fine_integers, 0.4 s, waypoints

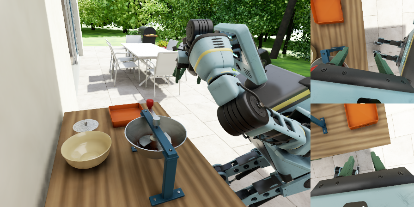R 460 -269 249, 39 15 -91, 32 -95 -2, 50. L 465 37 321, 0 -34 -94, -100 2 0, 80. Base. Camera 635 737 544, -5 -90 -43, -100 3 4
46011,-26883,24908,-29528,-4809,-6338,5000,46487,3701,32104,20175,-20522,3524,8000,0,0,0

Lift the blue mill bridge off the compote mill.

46080,-26843,24886,-29534,-4817,-6326,5000,46567,3723,32076,20177,-20516,3528,8000,5785,1784,1098
